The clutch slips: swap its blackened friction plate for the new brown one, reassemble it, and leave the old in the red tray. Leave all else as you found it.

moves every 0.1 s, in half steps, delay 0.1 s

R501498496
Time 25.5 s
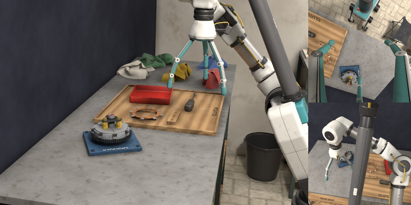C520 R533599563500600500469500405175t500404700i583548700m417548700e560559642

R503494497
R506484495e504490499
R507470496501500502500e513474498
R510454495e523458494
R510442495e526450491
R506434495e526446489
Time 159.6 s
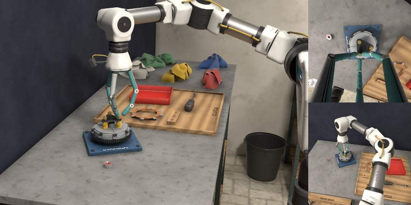C520 R470626568500600499549500587015t500486699i512507700m488507700e538551625

R501498498502650501500e504480493
R502498499500650500500
R502498499500650500500
R503498497500650500500
R501500496500650500500
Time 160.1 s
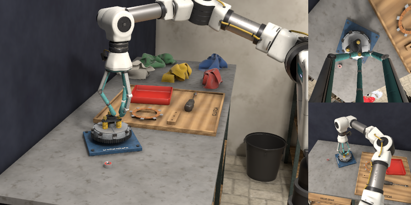C520 R470626568500600500600500495015t500486699i512507700m488507700e539547624

R501498496500650500500e505478489
R503496497500648500500
R502496499500648500500
R501496498500650500500
R501498498500650500500
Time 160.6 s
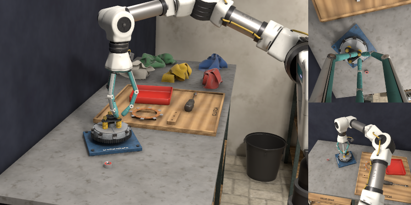C520 R470626568500600500541500409015t500486699i512507700m488507700e541541621

R501498498500650500500
R503498497500644500500e504476480
R503500497500618500500
R503502497500588500500
R501504498500564500500
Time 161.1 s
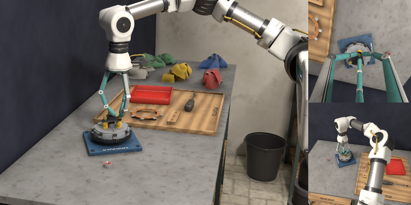C520 R470626567500600500443500418015t500486699i512507700m488507700e542536618

R501506498500556500500
R503506497501552498500e505480476
R503504497500544500500e510460459
R502500499500528500500
hold
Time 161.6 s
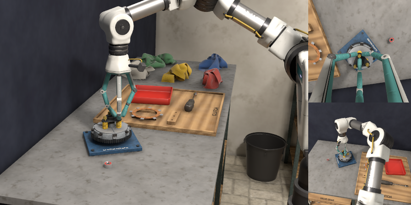C520 R470628567500600500416500446015t500486699i512507700m488507699e544530613

hold
hold
hold
R501500496t500505500i496497500m504498500
hold
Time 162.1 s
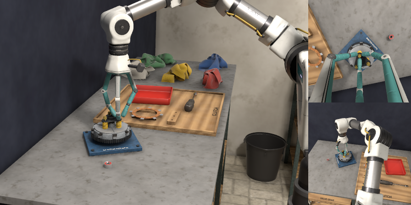C520 R470628568500600500414500449013t500487699i511507700m489507699e544530612

Rt500505500i495497500m504498500
R503500497500492500500t500501500i495497500m499500500
R503500497500450500500t500503498i496498498m504498498e489524516
R503500497500404500500t500508497i491494496m511494496e481550536
R501500498500368500500t500509497i491493495m514493495
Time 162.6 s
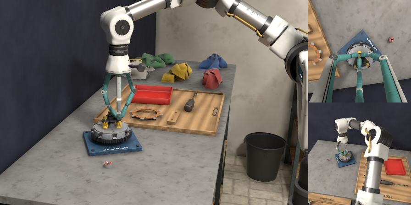C520 R470628567500600500429500429006t500490699i506505699m490505699e543533615

R500498500500356500500t500509497i491493496m514494495
R502498499500352500500t500510497i489493495m514494495
R503498497502350501500t500511496i486492494m515492494
R501498496499350502500t500512495i486492493
R501498496499350502500t500512496
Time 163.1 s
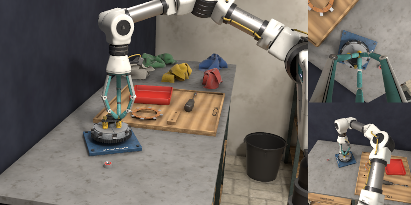C520 R470628568500600500530500404005t500491699i507504699m492505699e541541621

R501498496500350500500
R501498496500350500500
R501498496500350500500
R501498496500350500500e495522509
R502498494500350500500
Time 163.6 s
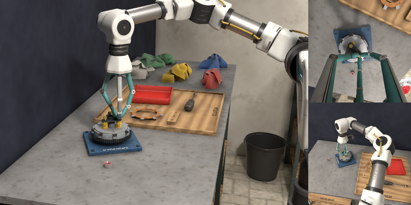C520 R470628568500600500599500484005t500491699i508504699m492505699e539547624

R502498494502350501500
R502498494500350500500
R503498497500352500500t500511496i484492493m514490493
R503498497500352500500
R503498497500350500500e494520505
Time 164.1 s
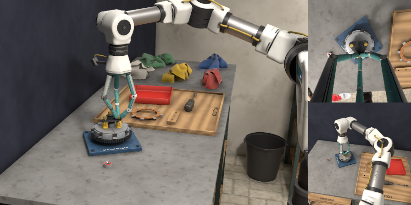C520 R470628568500600500559500581005t500491699i508505699m492505699e538552625

R503498497500350500500
R503498497500350500500
R503500497500350500500
R503500497500350500500e495518503
R503498497500350500500
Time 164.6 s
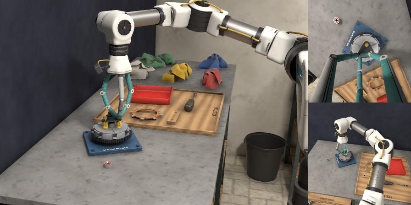C520 R470628568500600500453500588005t500492699i507505699m492505699e537555626

R503498497500350500500
R503498497500350500500
R502498499500350500500
R502498499500350500500e496514501
R501500498500358500500
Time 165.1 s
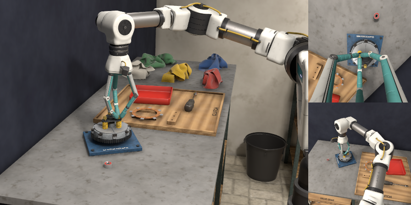C520 R470628568500600500400500497005t500492699i507505699m492505699e537558627

R501498496500400500500
hold
hold
R501498498502496501500
hold
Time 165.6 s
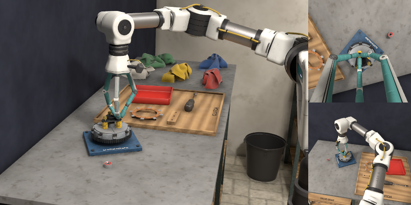C520 R470628568500600500411500455005t500491699i507505699m491505699e537559627

Ri486491494
Rt500508497i490493496m512493495
R502496499t500503499i496498499m504498499
R503492497500508500500t500499500i500501500m499500500
R503486497500550500500t500499500i501501500m499500500
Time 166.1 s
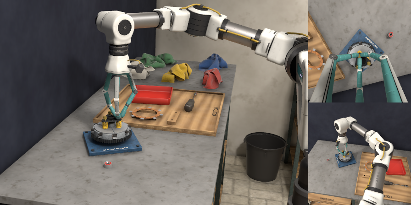C520 R470628568500600500411500455007t500490699i508505699m491506699e537559627

R501482498500598500500t500498500m498500500
R501486498500632500500t500498500i502501500m498501500
R502492499500646500500t500498500i503502500e501488496
R503498497500648500500t500498500i503501500e503484497
R503498497500650500500i502501500
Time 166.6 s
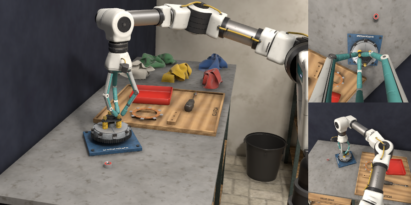C520 R470626568500600500409500540013t500487699i511507699m488506699e537556626

R503498497500650500500
R501498498500650500500i501500500
R501498498500650500500
R501496498499648502500
R503498497500650500500e505482497
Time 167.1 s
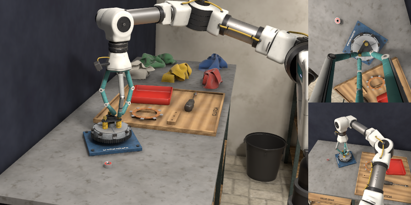C520 R470626567500600500495500600015t500486699i512507699m488506699e538553625

R502498499500650500500
R502498499500650500500
R501496498502650501500
R503496497502650501500
R503498497500650500500e504482493
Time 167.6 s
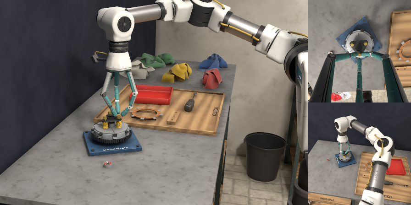C520 R470626568500600500588500548015t500486699i512507699m488506699e539549624

R501498496500648500500
R502498499500648500500
R503498497500650500500
R501500498500650500500e504478487
R501498498500650500500
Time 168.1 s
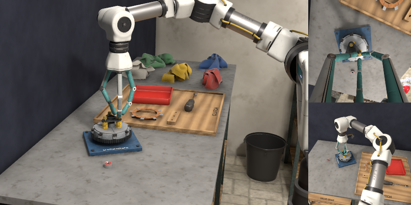C520 R470626568500600500582500443015t500486699i512507699m488506699e540544623

R503496497500650500500
R503498497500650500500
R501498498500650500500
R501498498500648500500
R501496498500644500500
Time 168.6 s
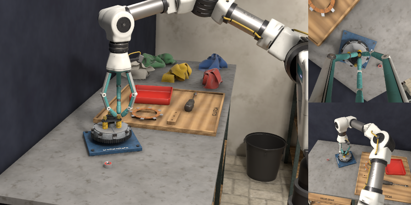C520 R470626568500600500486500401015t500486699i512507699m488506699e542538619

R502500499500618500500e504482485
R502504499500590500500
R502506499500568500500
R503506497500558500500
R504506495500554500500e504476472
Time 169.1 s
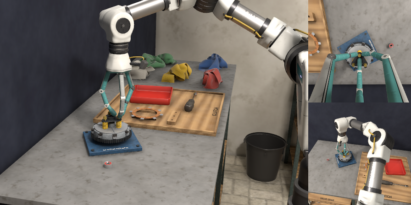C520 R470627568500600500425500433015t500486699i512507699m488506699e543535617

R501504496500542500500e509466463
R501500498
hold
R502498501500502500500m500501500
hold
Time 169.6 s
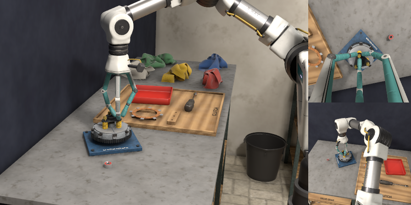C520 R470628568500600500414500449015t500486699i512507699m488507699e544530612

hold
R503500497i499500500m500499500
R501502498t500503500i496498500m504497500
hold
R501500498500492500500t500503500i496498500m504498500
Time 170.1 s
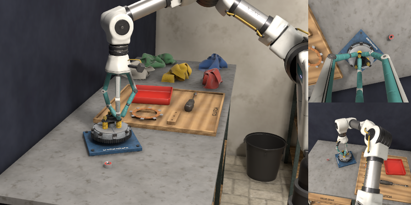C520 R470628568500600500414500449009t500489699i509505699m490505699e544530612

R503500497500450500500t500503501i496498500m499501500e490526520
R503500497500402500500t500499501i499499500m501500500e482552541
R503500497500368500500t500504498i494496497m509496497
R500500500500356500500t500509496i490493495m517493494
R501498498500352500500t500512495i486491493m519493493
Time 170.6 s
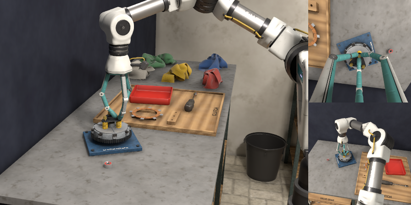C520 R470628568500600500475500403006t500490699i507505699m491503699e542537618

R503498497500350500500i486490493m517495493
R503498497500350500500
R503498497500350500500i488489494m517496494
R501498496499350502500
R501496496499352502500i489488494m517497494
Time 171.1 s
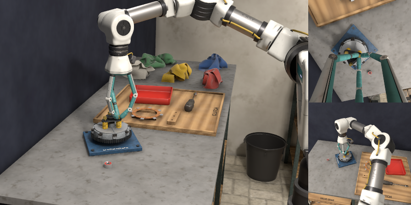C520 R470628568500600500568500427005t500491698i506505699m491502699e540544622

R501498496499352502500
R501498496502350501500e494522507
R501498496502350501500
R503498497502350501500
R503498497500350500500
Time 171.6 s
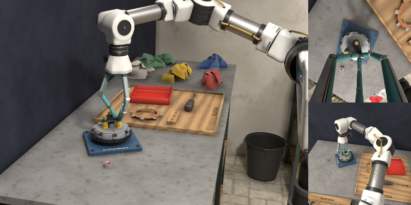C520 R470628568500600500596500528005t500491698i508505699m493504699e539549624

R501498496500350500500
R501498496500350500500e494522505
R501498496500350500500
R501498496500350500500
R501498496500350500500
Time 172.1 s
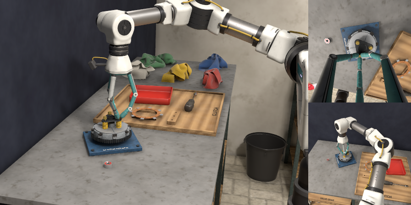C520 R470628568500600500518500598005t500491698i508505699m493505699e538553625

R501498496500352500500
R501498496500352500500t500509497i486488493e497516503
R501498496500350500500
R501498496500350500500
R501498496500350500500
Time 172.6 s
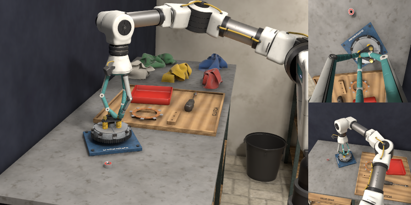C520 R470628568500600500420500560005t500491698i508505699m492505699e537556626

R501498496500350500500
R501498496500350500500e494514498
R501498496500358500500
R504498495500400500500
R504498495500446500500
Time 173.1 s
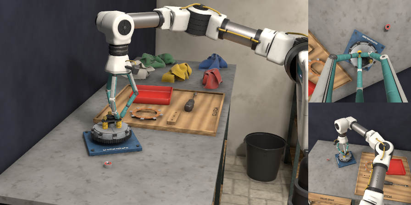C520 R470628568500600500408500462005t500491698i508505699m492505699e537559627

hold
hold
hold
R503494497t500507498i490492496m512496496
R503490497500510500500t500502499i497497499m504499499
R503484497500548500500t500499500i501500500m499500500
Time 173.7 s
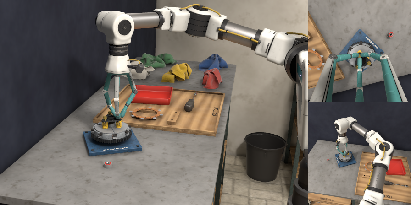C520 R470628568500600500411500455006t500490698i508505699m492505699e537559627

R503480497500592500500t500499500i501500500m499501500
R503482497500624500500t500498500i501501500m499500500
R501492496500636500500i502502500m498501500e503486497
R501498498500638500500t500498500i503502500m497501500e501488496
R501498498500640500500t500498501
